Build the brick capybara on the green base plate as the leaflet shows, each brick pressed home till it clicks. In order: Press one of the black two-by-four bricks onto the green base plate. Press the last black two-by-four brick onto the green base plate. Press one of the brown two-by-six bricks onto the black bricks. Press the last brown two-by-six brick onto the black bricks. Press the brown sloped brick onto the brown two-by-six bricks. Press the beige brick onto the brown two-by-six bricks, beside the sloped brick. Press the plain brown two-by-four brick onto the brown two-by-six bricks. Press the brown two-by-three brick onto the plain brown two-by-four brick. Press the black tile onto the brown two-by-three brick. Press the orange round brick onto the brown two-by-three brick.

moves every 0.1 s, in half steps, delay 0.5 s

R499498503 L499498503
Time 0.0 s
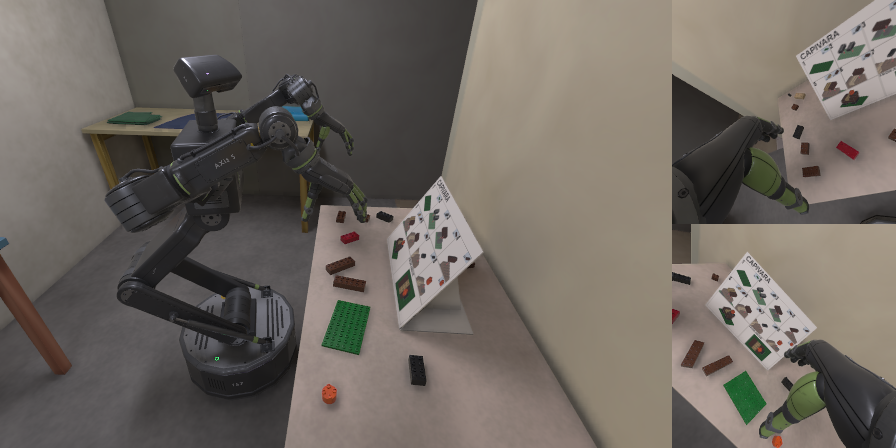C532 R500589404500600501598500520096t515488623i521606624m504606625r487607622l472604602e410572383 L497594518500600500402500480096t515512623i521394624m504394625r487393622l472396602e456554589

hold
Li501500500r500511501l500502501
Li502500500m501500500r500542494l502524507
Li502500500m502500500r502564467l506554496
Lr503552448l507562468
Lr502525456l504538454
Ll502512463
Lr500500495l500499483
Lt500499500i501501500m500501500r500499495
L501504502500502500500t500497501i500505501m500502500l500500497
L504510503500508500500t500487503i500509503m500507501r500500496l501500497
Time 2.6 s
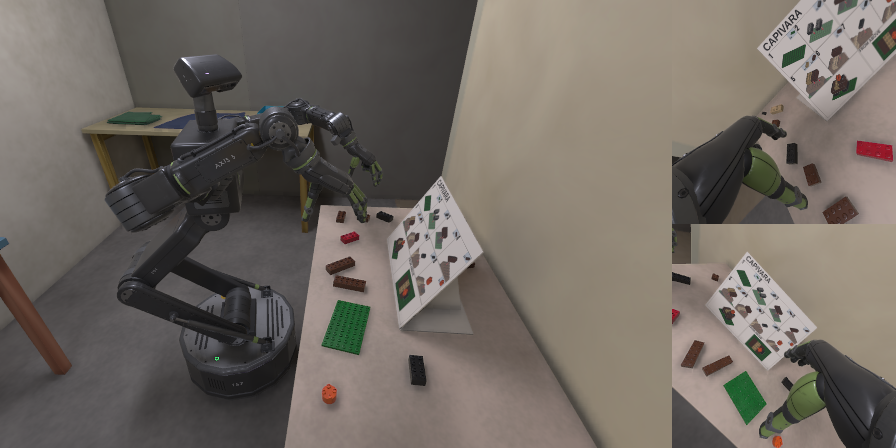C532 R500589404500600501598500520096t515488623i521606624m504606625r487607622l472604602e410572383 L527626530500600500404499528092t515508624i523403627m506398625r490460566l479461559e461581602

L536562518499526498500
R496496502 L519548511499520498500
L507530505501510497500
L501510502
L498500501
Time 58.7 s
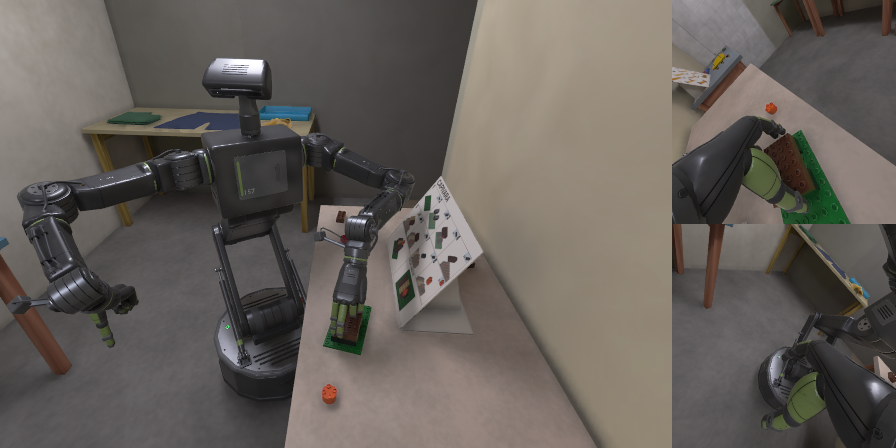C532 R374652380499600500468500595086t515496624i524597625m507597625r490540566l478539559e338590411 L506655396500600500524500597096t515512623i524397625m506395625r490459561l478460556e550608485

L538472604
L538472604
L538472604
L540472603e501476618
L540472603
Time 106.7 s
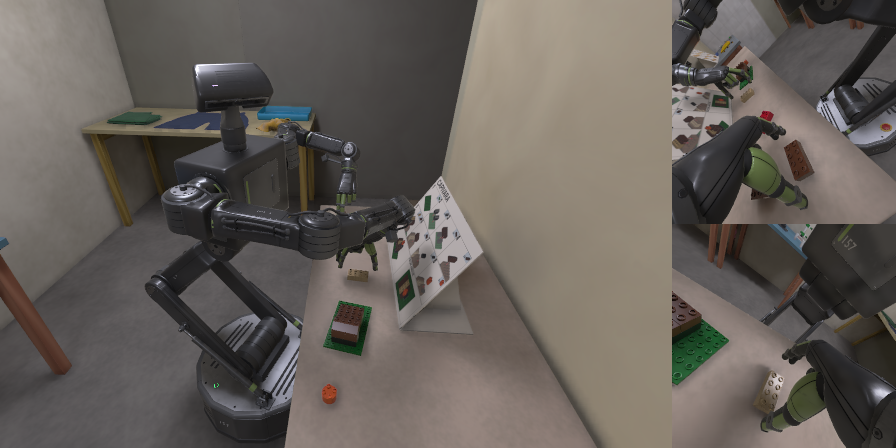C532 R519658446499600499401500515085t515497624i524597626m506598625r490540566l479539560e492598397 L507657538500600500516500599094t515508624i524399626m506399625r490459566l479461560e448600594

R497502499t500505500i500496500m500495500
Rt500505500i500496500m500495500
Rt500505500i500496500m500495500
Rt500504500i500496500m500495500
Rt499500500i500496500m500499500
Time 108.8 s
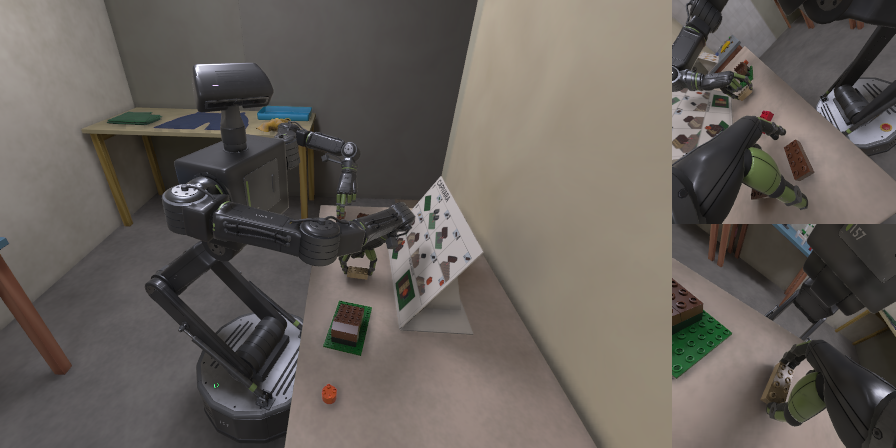C532 R519658445500600499401500515057t516512624i524584625m506584625r490540559l479540554e491600394 L507657538500600500516500599094t515508624i524399626m506399625r490459566l479461560e448600594

R481494391501504502500r500502499e457472432
R480500394498504501500e456476439
R481498400498504501500e459476449
R486498418500504500500e465478461
R490498440500504500500
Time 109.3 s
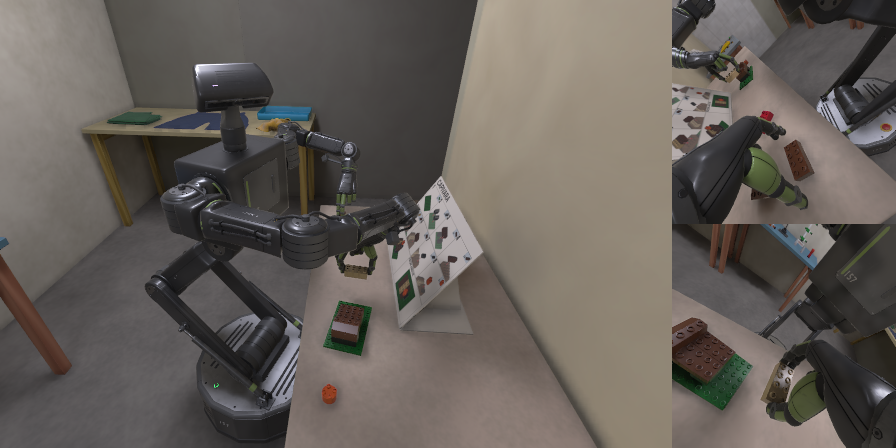C532 R515645422500600499402500519057t515512624i524584625m506584625r490541556l478541552e483588373 L507657538500600500516500599094t515508624i524399626m506399625r490459566l479461560e448600594

R495500467
R497500486
hold
hold
hold
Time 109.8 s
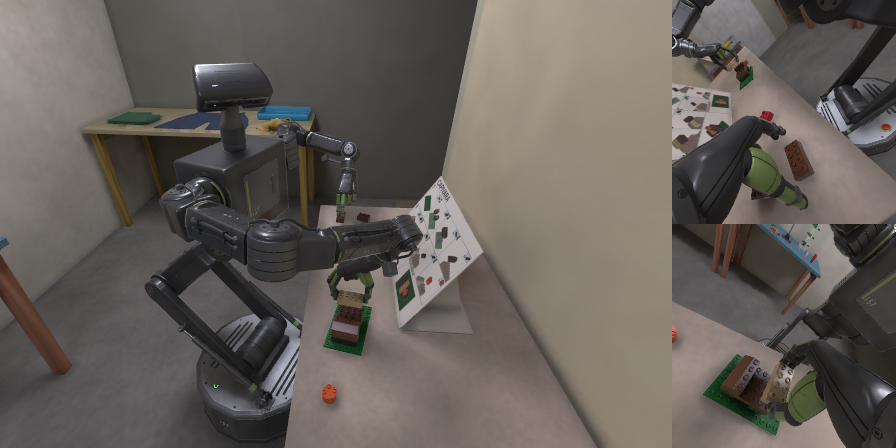C532 R512645398500600499402500522057t515512624i524584625m506584625r490543556l478541551e474583362 L507657538500600500516500599094t515508624i524399626m506399625r490459566l479461560e448600594

R498500501500502500500
R497504504
R499518503
R500528500
R498532496
R498530496
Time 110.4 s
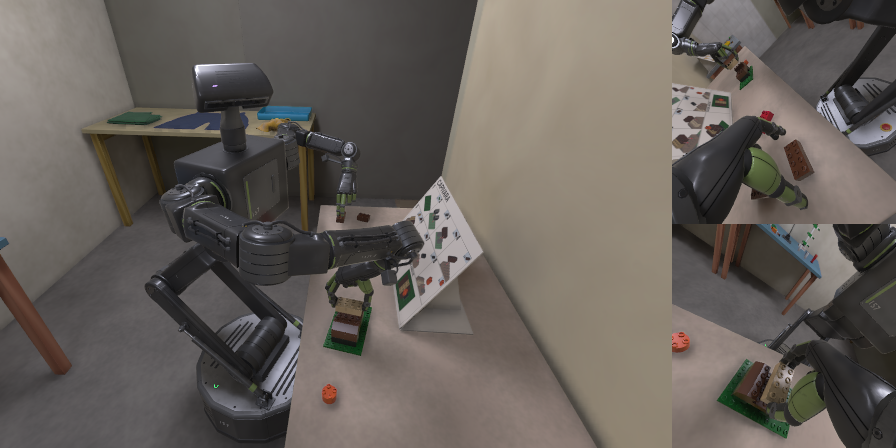C532 R511645394500600499403500523057t515512624i524584625m506584625r490543556l478541551e472583360 L507657538500600500516500599094t515508624i524399626m506399625r490459566l479461560e448601594

R498520496
R499512498
hold
hold
R499506498t502535491m500481496e501496502
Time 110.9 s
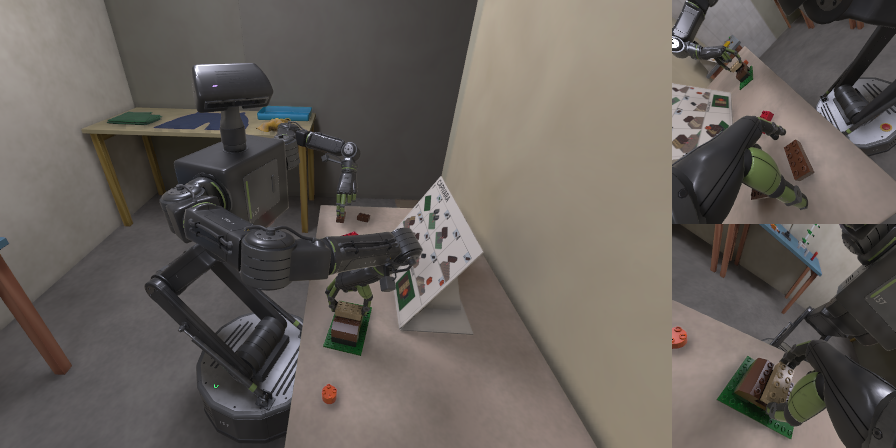C532 R511651394499600499403500524057t515512624i524584625m506584625r490543556l478541551e472587360 L507657538500600500516500599094t515508624i524399626m506399625r490459566l479461560e448601594

R499514498
R499518498t502536491i498481498
R499522498
R499526498
R499526498 L501498497
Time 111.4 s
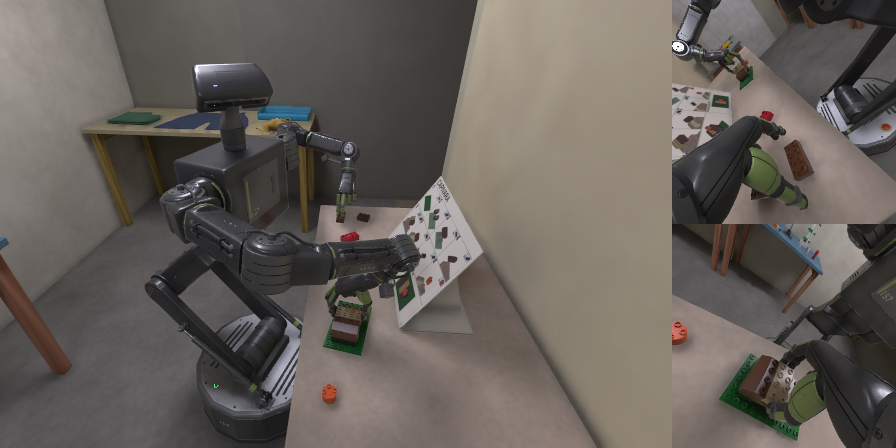C532 R511653394500600499403500524057t515512624i524584625m506584625r490543556l478541551e472588360 L507657538500600500516500599094t515508624i524399626m506399625r490459566l479461560e448601594

R499526498
R499528498
hold
hold
L501502493t500496500i500502499m500506500
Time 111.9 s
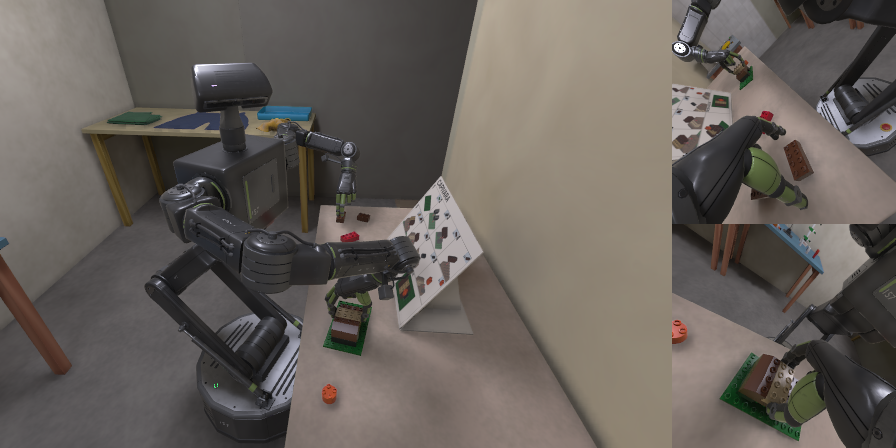C532 R511655394500600499403500524057t515512624i523584625m506584625r490543556l478541551e473588360 L506657538500600500516500599094t515508624i524399626m506399625r490459566l479461560e448600594

L501506488
L500514487t500496500i500502499m500506500
L500520487t500496500i500504500m500506501
L500524491t500496500i500506500m500506500
L502526495t500496500i500506500m500505500
L503522496t500496500i500505500m500505500
L501514497t499496500i500505500m500505500
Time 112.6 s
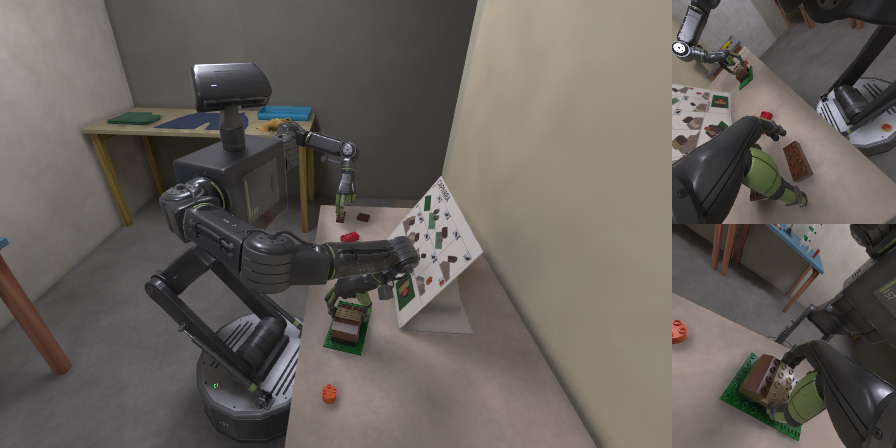C532 R511655394500600499403500524057t515511624i523584625m506584624r490543556l478541551e473589360 L506658537500600500516500599086t515504625i524402625m506404625r490459566l479461560e449600594

L501506497t499496500i500506500m500505500
Lt500496500i500505500m500505500
Lt500497500i500505500m500505500
Lt500497500i500505500m500505500
Lt500501500i500505500m500501500
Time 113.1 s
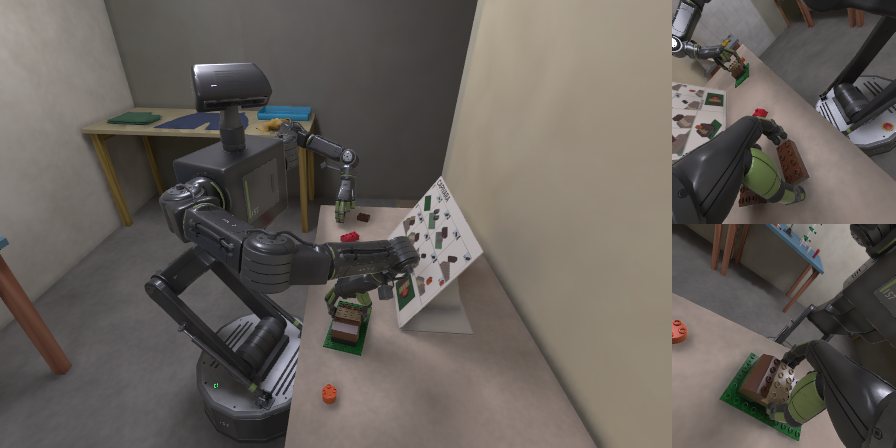C532 R511655394500600499403500524057t515512624i523584625m506584624r490543556l478541551e473589360 L506664536500600500516500599073t515498625i524409625m506412625r490459566l479461560e451600594

Li500505500m500499500
Li500501500m500501500
Lt501486500i500505500m500507499r500500499l500500499
Lt502472497i499510499m500513497r500500497l500500497
Lt502464494i499515498m500516496l501500497
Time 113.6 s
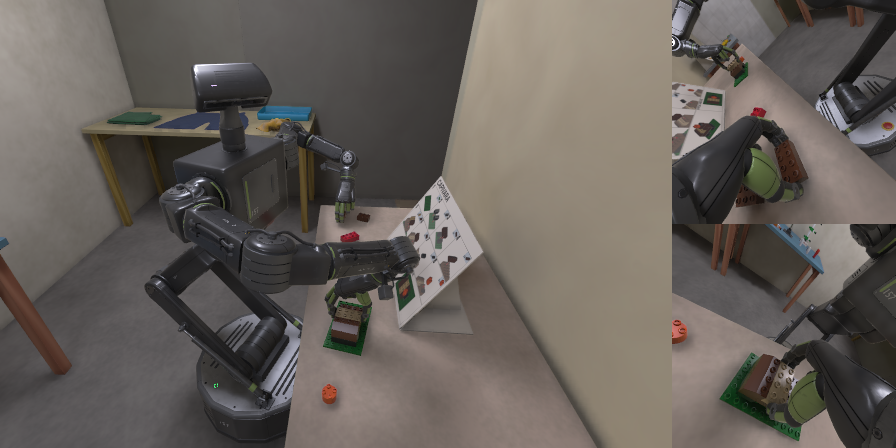C532 R511655394500600499403500524057t515511624i523584625m506584624r490543556l478541551e473589360 L506665536500600500516500599062t515494625i523417625m506418625r490459566l479461560e451600594

Li499516498r500500497
Lt501466494i499519497m500518496r500500497l501499498
L503500496l501500498
L504500496t502466494i498518497r500500497l500500498
Lm499518495r500500497l500500498
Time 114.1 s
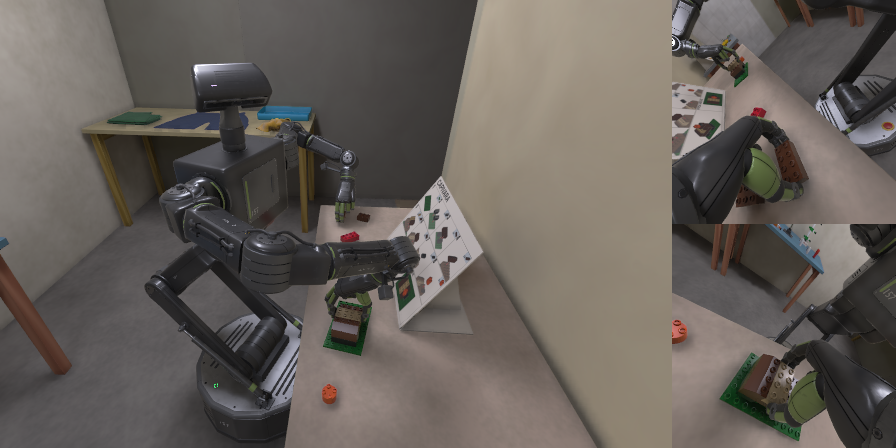C532 R511655394500600499403500524057t515511624i523584625m506584624r490543556l478541551e473589360 L506665536500600500516500599059t515493625i524419625m506419625r490459565l478461558e451600594

hold
Lr500499497l500499498
hold
R499522498t501519498i500491500m500490499 L501494497
R499514498t500501500i500499500m500499500 L501486497r499499499l500499499
